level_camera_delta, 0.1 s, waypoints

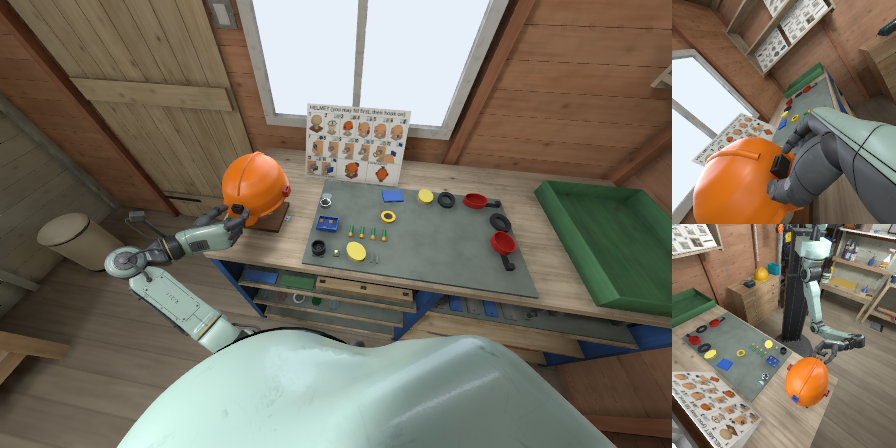R -301 496 441, 20 24 95, 98 3 -22, 31, tips 19 22 148, 20 91 150, 7 52 90, -13 48 79. Base. Head -36 52. Camera 680, 0 78 62, 100 0 0

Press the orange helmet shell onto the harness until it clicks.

R496486475496493500499t501499500i500500500m500500500r500500500 E501500
